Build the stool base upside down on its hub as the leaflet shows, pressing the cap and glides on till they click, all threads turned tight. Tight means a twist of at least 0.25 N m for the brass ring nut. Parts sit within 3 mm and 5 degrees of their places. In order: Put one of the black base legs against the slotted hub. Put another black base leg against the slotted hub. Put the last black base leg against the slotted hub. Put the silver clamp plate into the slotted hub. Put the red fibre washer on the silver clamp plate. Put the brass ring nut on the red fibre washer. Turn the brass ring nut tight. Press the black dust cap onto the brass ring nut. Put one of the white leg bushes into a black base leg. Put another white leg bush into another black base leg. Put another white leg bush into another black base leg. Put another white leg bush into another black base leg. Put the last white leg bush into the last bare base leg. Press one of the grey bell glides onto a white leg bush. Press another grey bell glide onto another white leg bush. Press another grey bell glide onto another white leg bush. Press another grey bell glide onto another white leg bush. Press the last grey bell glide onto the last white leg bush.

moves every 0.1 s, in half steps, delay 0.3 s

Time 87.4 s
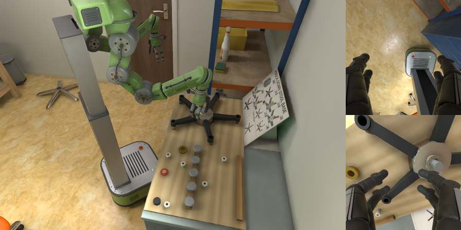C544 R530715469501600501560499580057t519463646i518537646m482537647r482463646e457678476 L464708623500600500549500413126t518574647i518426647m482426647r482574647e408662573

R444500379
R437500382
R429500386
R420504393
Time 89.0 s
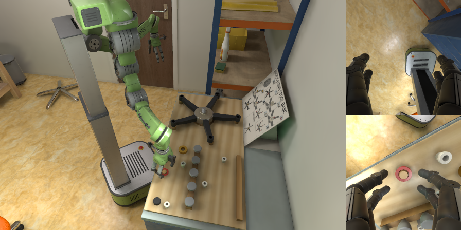C544 R485734400500600501560499580057t519463646i518537647m482537647r482463646e451681467 L464708623500600500549500413126t518574647i518426647m482426647r482574647e408662573

hold
hold
R498502500
hold
hold
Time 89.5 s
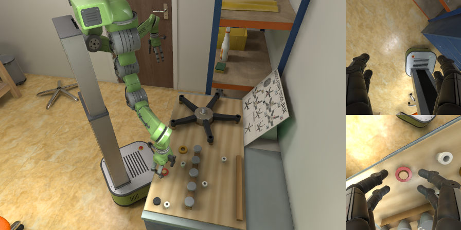C544 R485734400500600500560500580057t519463646i518537647m482537647r482463646e451682468 L464708623500600500549500413126t518574647i518426647m482426647r482574647e408662573

R498514500t499501500i500498500m500498500r500502500
R498528502498500500500t499507500i500493500m500493500r500507500
R498532502t500512500i500488500m500488500r500512500
R498526500t500512500i500488500m500488500r500512500
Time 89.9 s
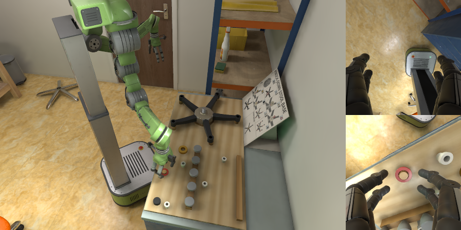C544 R485736400500600500560500580057t519463646i518536647m482537647r482463646e451682468 L464708623500600500549500413126t518574647i518426647m482426647r482574647e408662573

R498516500t500512500i500488500m500488500r500512500
R498508500t500511500i500488500m500488500r500512500
Rt500502499i500496499m500496499r500504499
Rt500506498i500490497m500490497r500510497
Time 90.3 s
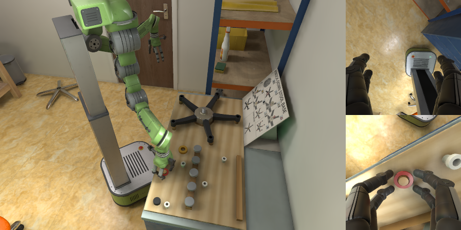C544 R485741400500600500560500580031t518477646i518524647m482524647r482476647e451683469 L464708623500600500549500413126t518574647i518426647m482426647r482574647e408662573

Rt500510496i500484494m500484494r500515494
Rt500513495i500482493m500482493r500518493
Rr500517493
hold
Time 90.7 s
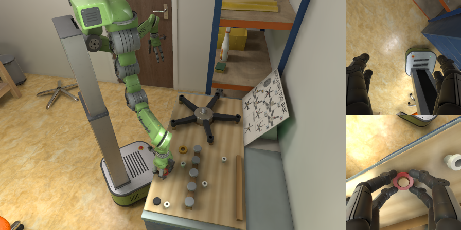C544 R485742400500600500560500580018t519483646i518517646m482517646r482482646e451683469 L464708623500600500549500413126t518574647i518426647m482426647r482574647e408662573

hold
R500472502
R505442507
R520420523
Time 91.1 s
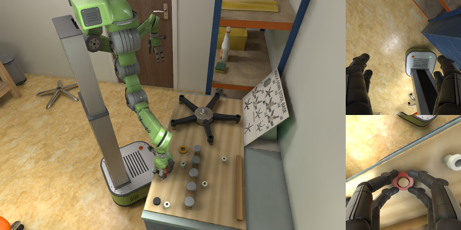C544 R485742400500600500560500580016t519484645i518516645m482516645r482483645e451683469 L464708623500600500549500413126t518574647i518426647m482426647r482574647e408662573

R537412543
R554418562
R569434578
R577452587
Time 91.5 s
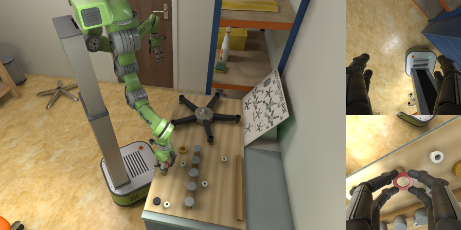C544 R490726405500600499560501580016t519484645i518516645m482516645r482483645e451680470 L464708623500600500549500413126t518574647i518426647m482426647r482574647e408662573

R579468591
R576484597
R571494604
R562498612
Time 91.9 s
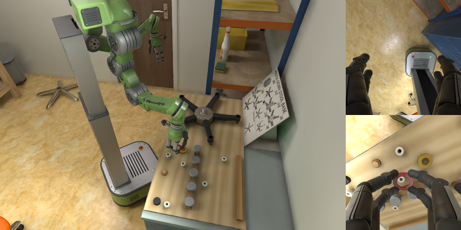C544 R506715423500600498560502580016t519484645i518516645m482516645r482483645e452677472 L464708623500600500549500413126t518574647i518426647m482426647r482574647e408662573

R555498615
R549498616
R547500618
R547500620
